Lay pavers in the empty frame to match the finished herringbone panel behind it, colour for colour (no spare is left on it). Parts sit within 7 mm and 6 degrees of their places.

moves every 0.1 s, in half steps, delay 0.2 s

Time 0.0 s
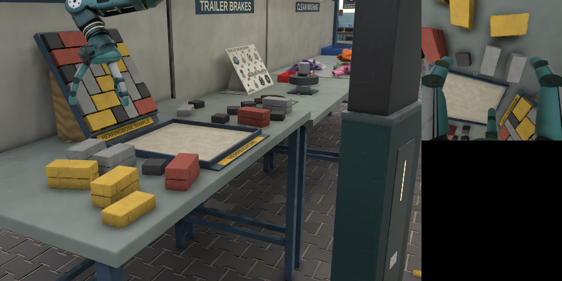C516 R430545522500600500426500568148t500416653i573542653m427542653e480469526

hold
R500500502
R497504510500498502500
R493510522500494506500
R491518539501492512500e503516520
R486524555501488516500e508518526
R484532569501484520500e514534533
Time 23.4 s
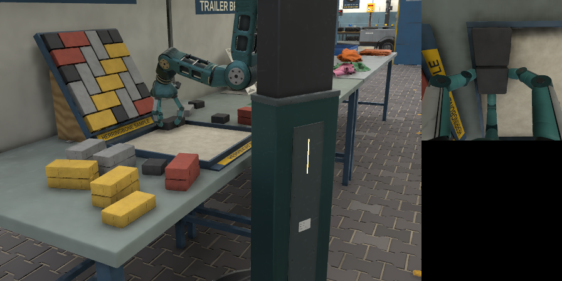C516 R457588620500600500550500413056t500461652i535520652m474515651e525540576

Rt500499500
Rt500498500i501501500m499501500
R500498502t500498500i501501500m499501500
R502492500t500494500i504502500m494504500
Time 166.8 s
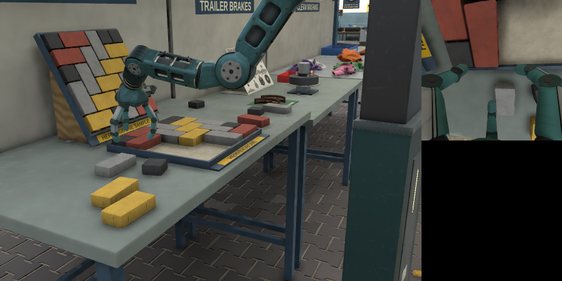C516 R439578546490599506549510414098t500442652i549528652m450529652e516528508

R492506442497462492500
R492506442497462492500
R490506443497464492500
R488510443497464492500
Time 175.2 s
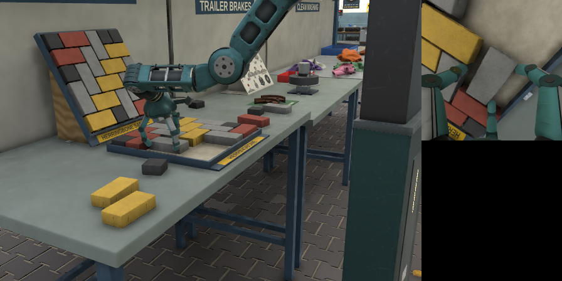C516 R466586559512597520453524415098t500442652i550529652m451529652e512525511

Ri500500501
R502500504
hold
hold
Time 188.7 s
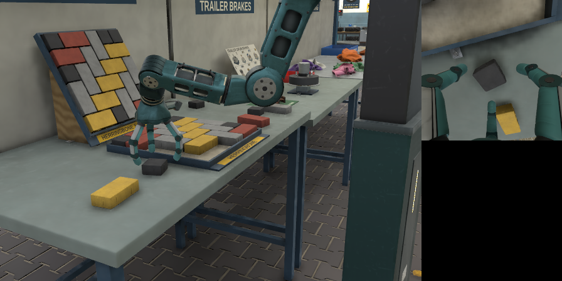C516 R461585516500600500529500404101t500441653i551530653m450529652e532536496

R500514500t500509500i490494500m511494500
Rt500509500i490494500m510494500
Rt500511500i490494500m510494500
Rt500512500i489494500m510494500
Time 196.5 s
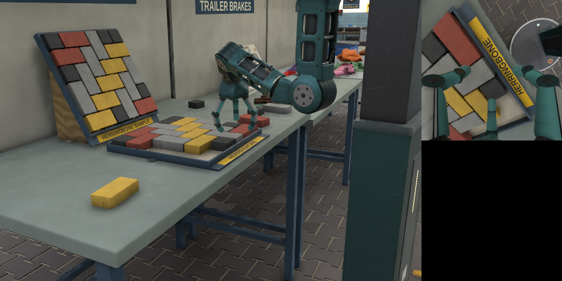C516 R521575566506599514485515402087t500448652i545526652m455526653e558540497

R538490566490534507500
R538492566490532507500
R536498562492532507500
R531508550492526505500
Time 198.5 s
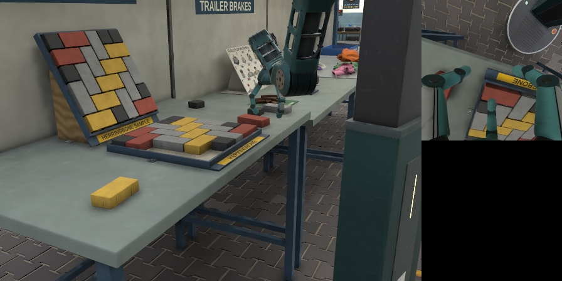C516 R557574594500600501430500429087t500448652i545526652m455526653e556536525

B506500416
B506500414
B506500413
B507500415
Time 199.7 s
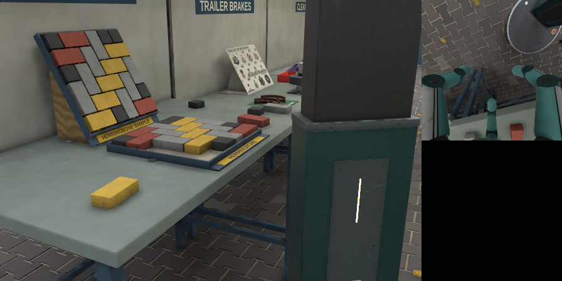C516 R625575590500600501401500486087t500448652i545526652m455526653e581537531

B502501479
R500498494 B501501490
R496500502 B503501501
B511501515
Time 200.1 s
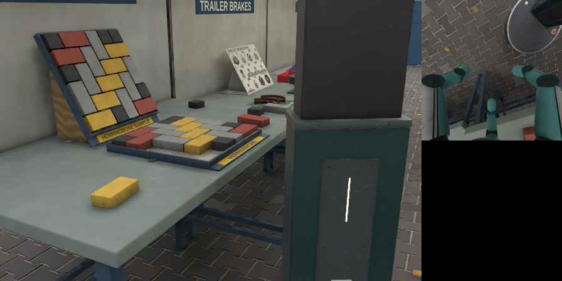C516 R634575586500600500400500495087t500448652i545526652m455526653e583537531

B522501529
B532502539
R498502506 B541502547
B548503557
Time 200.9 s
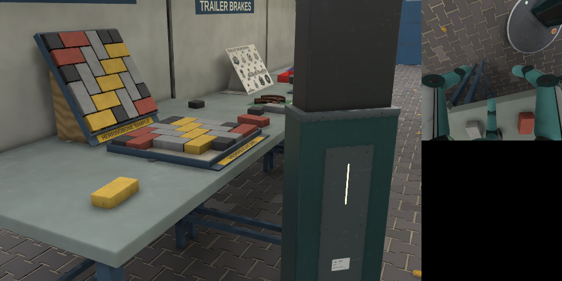C516 R607575624500600500404500471087t500448652i545526652m455526653e569537562

B560504578
B557504574
B553504568
B547503559
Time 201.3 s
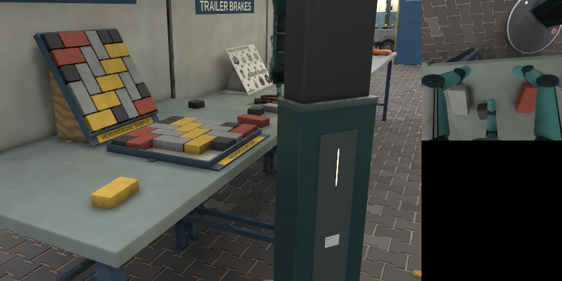C516 R573575655500600500413500450087t500448652i545526652m455526653e551537585

B539502549
B529502536
R506498496 B519501524
B509501510
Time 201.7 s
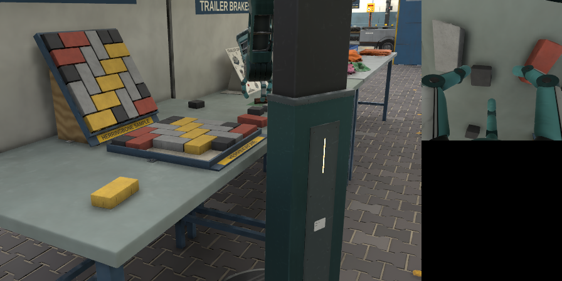C516 R544575672500600500423500437087t500448652i545526652m455526653e536537598

hold
hold
hold
hold
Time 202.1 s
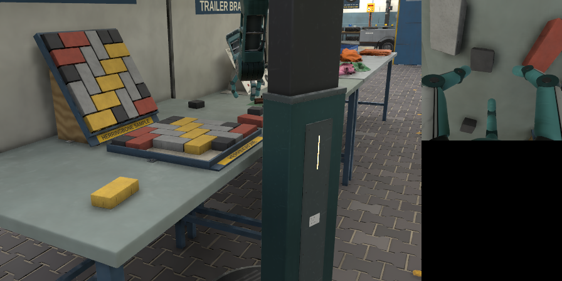C516 R540575674500600500424500435087t500448652i545526652m455526653e534537599

hold
hold
hold
hold
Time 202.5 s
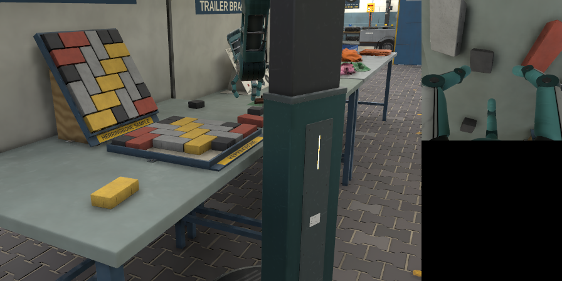C516 R540575674500600500425500434087t500448652i545526652m455526653e534537599

R512506505500506500500 B500500500
R525514514500512500500
R535528522500516500500
R538538524500518500500
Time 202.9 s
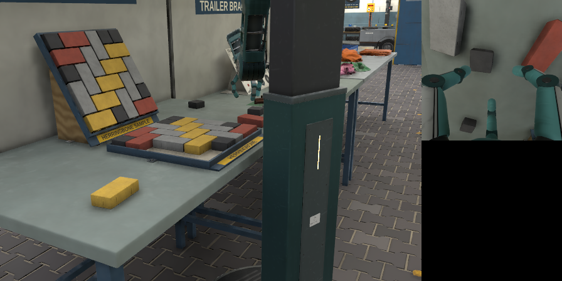C516 R541576674500600500423500436087t500448652i545526652m455526653e534537600

R531538518500514500500
R521530511500510500500
R508516503
R502506502
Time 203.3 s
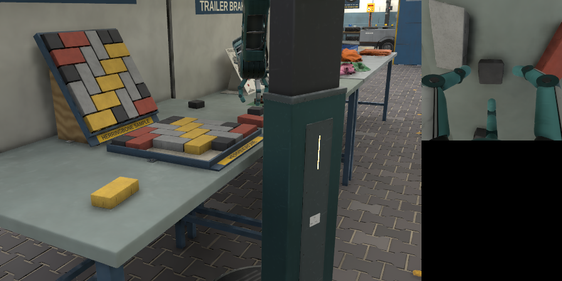C516 R548583678500600500417500445087t500448652i545526652m455526653e536536604

hold
hold
R494522496t500503500i498499500m502499500
R488542495t500508500i493496500m507496500
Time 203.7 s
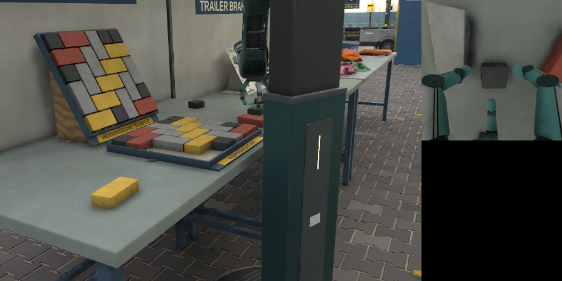C516 R549584679500600500416500446087t500448652i545526652m455526653e536536604

R488536495t500512500i490494500m510494500
Rt500512500i490494500m510494500
Rt500512500i490494500m510494500
Rt500499500i501500500m511494500
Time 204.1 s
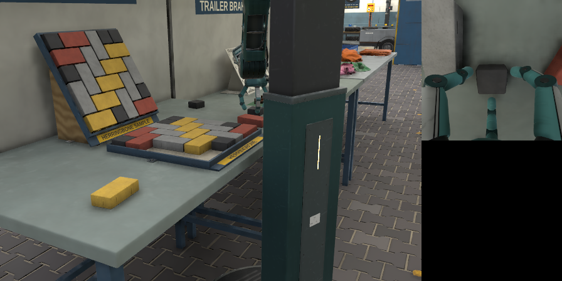C516 R547590678500600500416500446071t500457653i538522652m462522653e535536603

Rm510494500
Rt500512497i486492496m510494496
Rt500524493i472484490m520488490
Rt500531489i464479483m528484483
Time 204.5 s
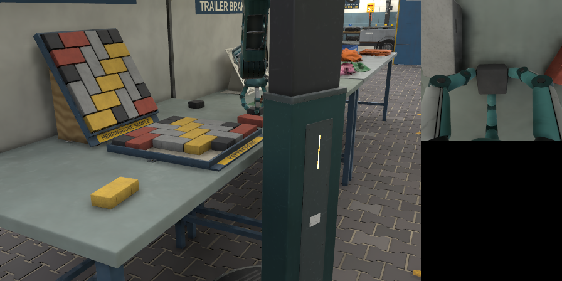C516 R547590678500600500416500446062t500457653i538522653m472516653e535536603

hold
Rm526485485
R500492500m525486486
R500484500
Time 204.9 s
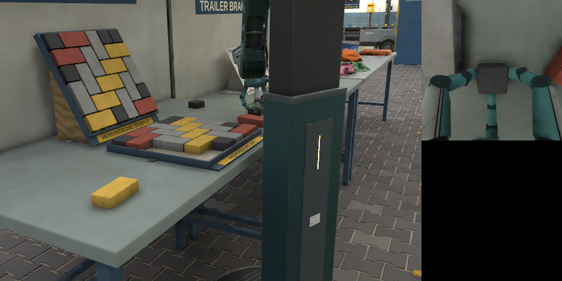C516 R547590678500600500416500446056t500461652i535520652m475514650e535536603

R500480500
R496480500
R479472489500494500500
R454466477500488500500
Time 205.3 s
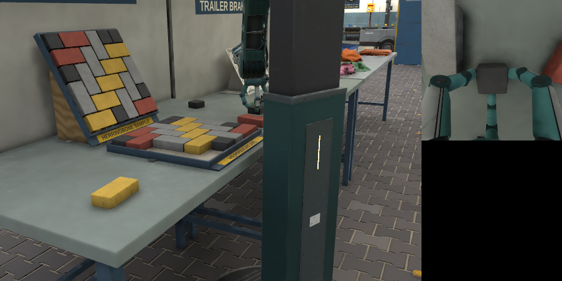C516 R547587678500600500416500446056t500461652i535520652m475514650e535536603

R429472461500482500500
R410482448500476500500
R404490438500472500500
R406492436500472500500
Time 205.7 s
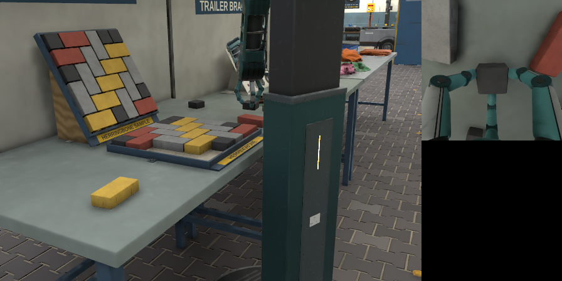C516 R536582673500600500421500438056t500461652i535520652m475514650e533538596

R409492432500472500500
R411490430500472502500
R413488426498470502500t500529489i465480483m525486487
R415484423498470500500
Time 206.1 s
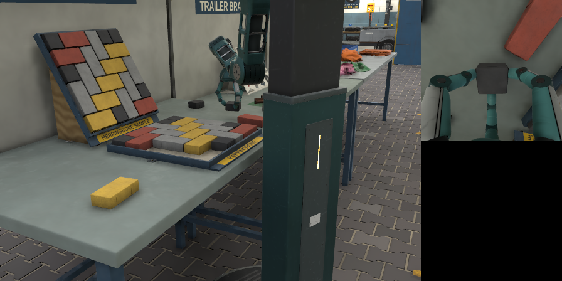C516 R517580659501600501435501424056t500461652i535520652m475514650e532540586

R419482421498470500500
R423480419498470502500
R424484415498468502500
R426490413498466502500
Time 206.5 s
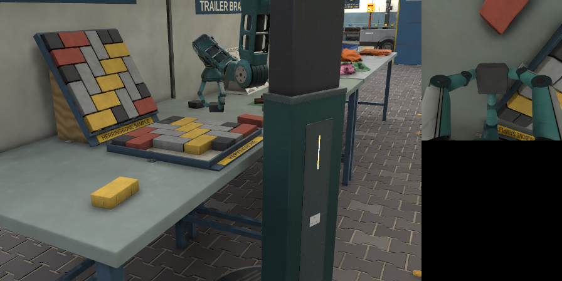C516 R500577643501600501453501412056t500461652i535520652m475514650e533540580

R430496410498466500500i464480483m525487488
R434500408498466500500
R438500404500466500500
R439500402500466502500
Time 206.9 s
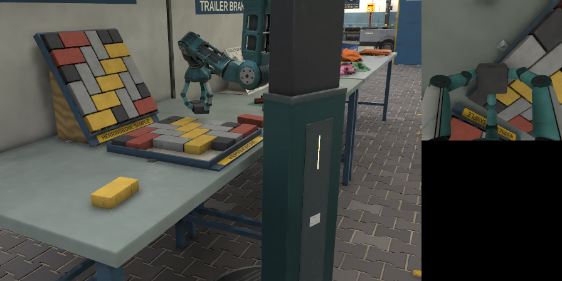C516 R485575625501600500475501403056t500461652i535520652m475515651e535540578

R443498399498468502500
R447500399496468500500
R451500395498466500500i464480483m525487488
R455500393498466500500i464480483m525487488
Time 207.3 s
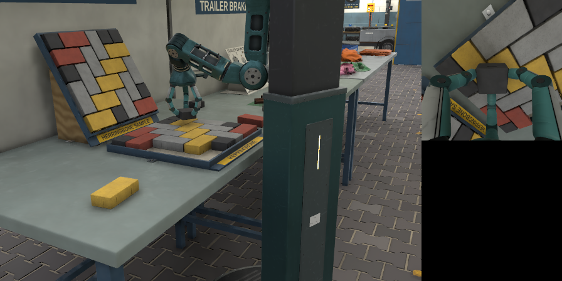C516 R473575605500600501498501400056t500461652i535520652m475515651e534540577

R461498392498468500500i464480483m525487488
R465498390498470500500i464480483m525487488
R471496388498468502500i464480483m525487488
R477496387498468502500i464481483m525488488
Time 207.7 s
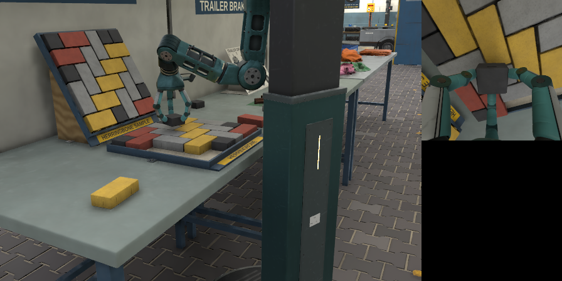C516 R465575583500600501521501402056t500461652i535520652m475515651e529540575

R483498387498470500500i464481483m525488488
R485502391498472500500i464481483m525488488
R490512410498478500500i464481483m525488488
R494520440498484500500i464481483m525488488
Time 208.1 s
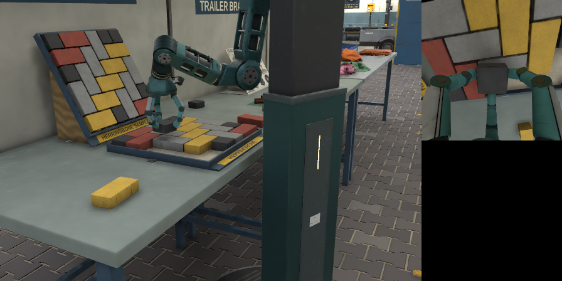C516 R461575560500600501542501409056t500461652i535520652m475515651e524539570

R498516470i464481483m525488488
Ri464481483m525488489
R500500500500500500500i464481483m525488489
Ri464481483m525488489
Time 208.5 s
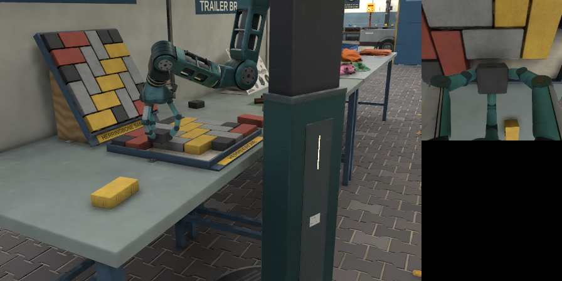C516 R460578549500600500550500414056t500461652i535520652m475515651e523539568

Ri464481483m525488488
R500500500i464481483m525488488
R502516498498502500500i464481483m525488488
R504534498496502500500i464481483m525488488
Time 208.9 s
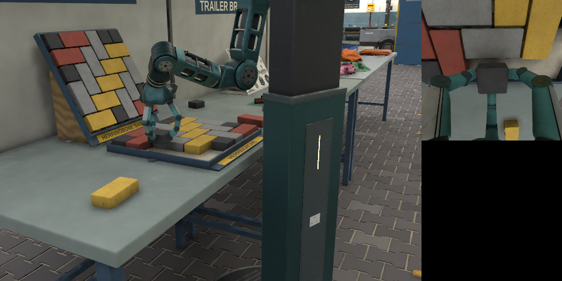C516 R460578549500600500550500414056t500461652i535520652m475515651e523539568

R504540500i464481483m525488488
R502532500i464481483m525488488
R500522500i464481483m525488488
R500514500i464481483m525488488
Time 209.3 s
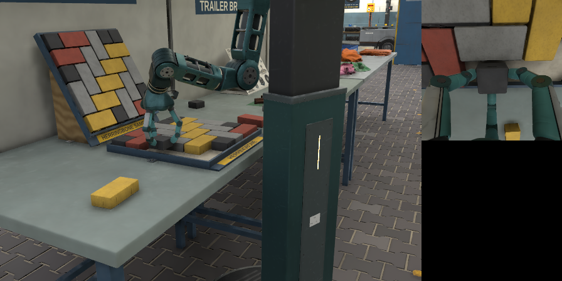C516 R460585549500600498550499413056t500461652i535520652m475515651e524539569

R500506500i464481483m525488488
Ri464481482m525489488
Ri464481482m525489488
Ri464481482m525489488
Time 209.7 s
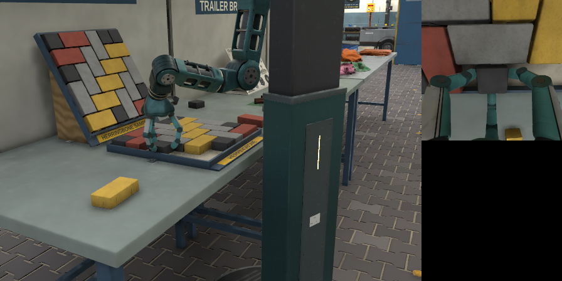C516 R460588549500600498550499413056t500461652i535520652m475515651e525539569

R500500500t500523493i472485489m519491492
R500502500t500508498i490495498m507497498
Rt500499500i501500500m499500500
R500502502500502502500t500499500
R500500500502502504500t500499500i501501500m498501500
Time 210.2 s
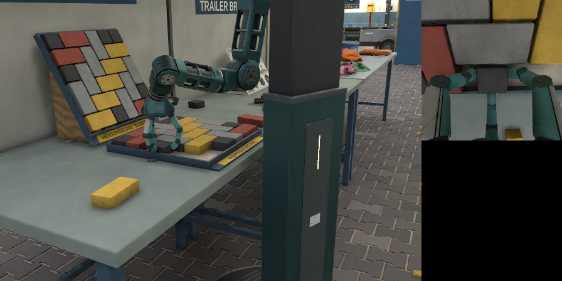C516 R460588549500600498550499413058t500460652i536521652m474515651e525539569

R497494492507500512500t500499500i501501500m498501500
R495490484513500521500t500495500i504502500m493504500
R491486481516500525500t500488500i510506500m484509501
R487488483514500523500i511506500m484509501
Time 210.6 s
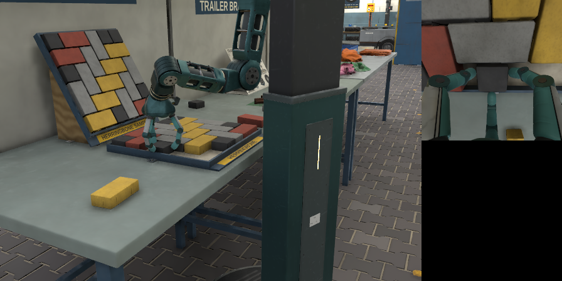C516 R459587548491600503549507413064t500457653i539522652m471517652e526539569

R479492491507500516500t500494500i506504500
R474498504502500506500i501500500m494503500
R473500512i498499500
R473500516i497498500
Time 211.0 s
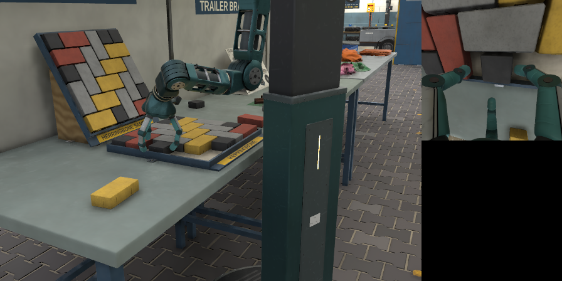C516 R455585546480598509547518414089t500447653i548528652m456525653e525539567

R477500514
R483500511i497498500
R488500507i497498500
hold
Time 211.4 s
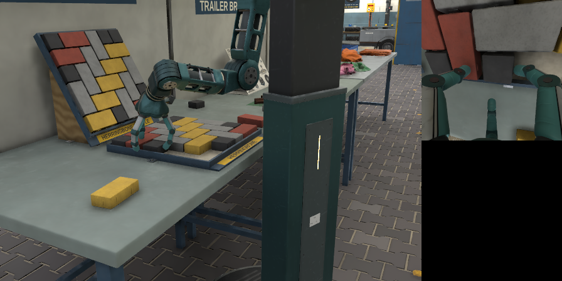C516 R450585549481598509547517414089t500447653i547527652m455526652e523539567

Ri497498500
R498500500
hold
hold
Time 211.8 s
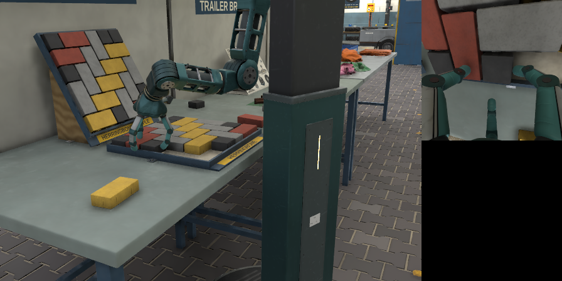C516 R450585549480598509547518414088t500447653i545526652m455526652e523538567

R504494498t500498500i501500500m497502500
R508488495t500496500i504502500m495503500
R506480498t500496500
R504474504i504502500
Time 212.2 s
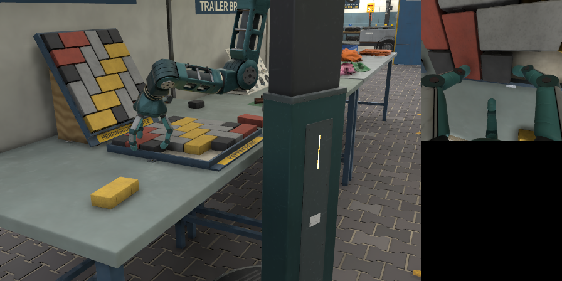C516 R450584549480598509547518414091t500446653i546526652m453527653e523539567

R504466524498508500500
R505466552496516500500
R509476582494526498500
R517490603492534499500
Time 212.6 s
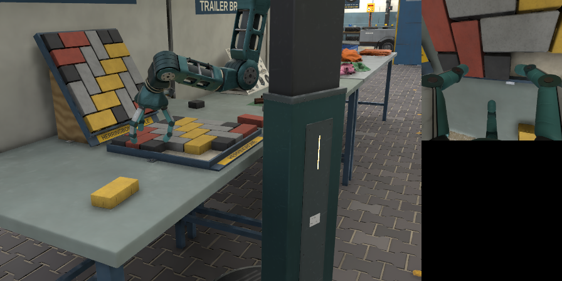C516 R451578553481598509543517411097t500443653i549528653m451528652e524539568

R523498613492538499500
R527500612494538500500
R531502610494536500500
R535502608494538498500
